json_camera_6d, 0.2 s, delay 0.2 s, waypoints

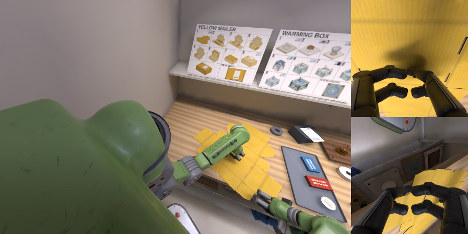R 417 422 594, -25 26 93, -73 -69 0, 0, tips 0 0 147, 18 11 108, -18 11 108, -18 -11 108. L 367 240 772, 20 62 76, -63 -51 58, 0, tips 0 0 147, 18 -11 108, -18 -11 108, -18 11 108. Base. Head 54 46. Camera 742, 0 -69 -72
{"right": {"position": [0.417, 0.422, 0.594], "rotation": [-0.640, 0.678, -0.361, -0.726, -0.687, -0.005], "gripper": 0.000, "thumb": [0.000, 0.000, 0.147], "index": [0.018, 0.011, 0.108], "middle": [-0.018, 0.011, 0.108], "ring": [-0.018, -0.011, 0.108]}, "left": {"position": [0.367, 0.240, 0.772], "rotation": [-0.748, 0.598, -0.288, -0.634, -0.514, 0.579], "gripper": 0.000, "thumb": [0.000, 0.000, 0.147], "index": [0.018, -0.011, 0.108], "middle": [-0.018, -0.011, 0.108], "ring": [-0.018, 0.011, 0.108]}, "base": [0.000, 0.000, 0.000], "head": [0.946, 0.808]}

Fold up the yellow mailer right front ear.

{"right": {"position": [0.416, 0.425, 0.603], "rotation": [-0.652, 0.670, -0.353, -0.716, -0.698, -0.002], "gripper": 0.000, "thumb": [0.000, 0.000, 0.147], "index": [0.018, 0.012, 0.109], "middle": [-0.018, 0.011, 0.108], "ring": [-0.018, -0.011, 0.108]}, "left": {"position": [0.366, 0.250, 0.781], "rotation": [-0.755, 0.584, -0.299, -0.628, -0.512, 0.586], "gripper": 0.003, "thumb": [0.002, 0.008, 0.151], "index": [0.018, -0.012, 0.109], "middle": [-0.018, -0.011, 0.108], "ring": [-0.018, 0.011, 0.109]}, "base": [0.000, 0.000, 0.000], "head": [0.946, 0.808]}
